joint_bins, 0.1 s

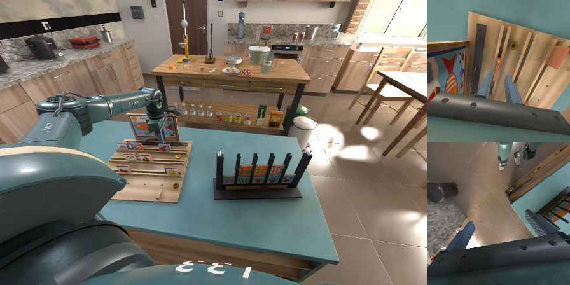R joints 135 60 -99 120 -55 104 -117, 320 -240 418, 0 0 -100, 0 100 0, 110. L joints 72 67 -86 56 -88 76 -70, 465 582 98, 0 0 -100, -85 -52 0, 27. Torso joints 496. Base. Head 34 40. Camera 100 48 584, 63 43 -64, 56 -83 0

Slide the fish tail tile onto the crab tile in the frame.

128 128 128 128 128 128 128 255 128 127 128 127 128 128 127 62 128 128 128 128 128 128
